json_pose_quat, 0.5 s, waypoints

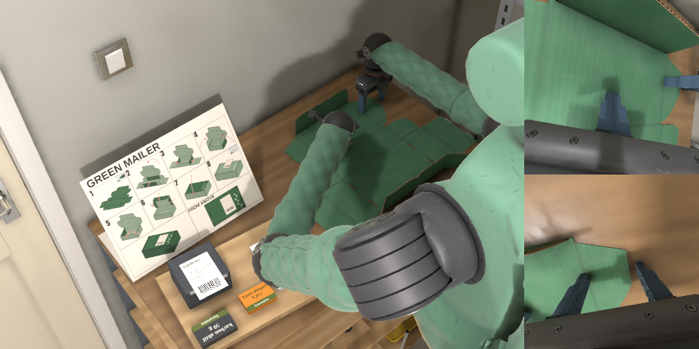R 925 -361 15, -1 5 -100, 17 -98 -5, 70. L 850 -198 17, 47 -36 -81, 6 -90 43, 0. Base. Camera -336 614 1515, 60 -28 -75, -49 -87 -7
{"right": {"position": [0.925, -0.361, 0.015], "rotation": [0.027, -0.996, -0.084, 0.004], "gripper": 0.070}, "left": {"position": [0.850, -0.198, 0.017], "rotation": [0.207, 0.948, 0.079, 0.229], "gripper": 0.000}, "base": [0.000, 0.000, 0.000]}

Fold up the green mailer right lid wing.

{"right": {"position": [0.922, -0.348, 0.012], "rotation": [0.029, -0.996, -0.084, 0.004], "gripper": 0.069}, "left": {"position": [0.850, -0.199, 0.001], "rotation": [0.203, 0.950, 0.080, 0.224], "gripper": 0.005}, "base": [0.000, 0.000, 0.001]}
